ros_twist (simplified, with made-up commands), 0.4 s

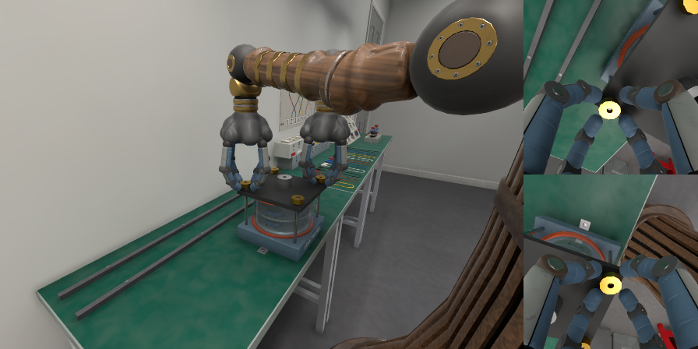R 358 -73 971, -1 0 -100, -91 41 0, 41, tips 0 -30 179, 30 0 179, 0 30 179, -30 0 179. L 508 79 973, 0 1 -100, -20 -98 -1, 41, tips 0 30 179, 30 0 178, 0 -30 179, -30 0 178. Camera 155 545 1205, 51 -79 -34, -84 -55 1

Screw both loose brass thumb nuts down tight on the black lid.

right_twist: {linear: {x: 0.001, y: 0.000, z: 0.000}, angular: {x: 0.01, y: 0.01, z: 0.27}}
right_gripper: {position: 0.010}
right_thumb: {thumb_x: 0.000, thumb_y: 0.016, thumb_z: -0.002}
right_index: {index_x: -0.019, index_y: 0.000, index_z: -0.004}
right_middle: {middle_x: 0.000, middle_y: -0.021, middle_z: -0.004}
right_ring: {ring_x: 0.018, ring_y: -0.001, ring_z: -0.004}
left_twist: {linear: {x: 0.001, y: -0.001, z: 0.000}, angular: {x: 0.00, y: 0.01, z: 0.23}}
left_gripper: {position: 0.011}
left_thumb: {thumb_x: 0.000, thumb_y: -0.020, thumb_z: -0.002}
left_index: {index_x: -0.017, index_y: 0.000, index_z: -0.001}
left_middle: {middle_x: 0.000, middle_y: 0.017, middle_z: -0.001}
left_ring: {ring_x: 0.019, ring_y: 0.000, ring_z: -0.001}
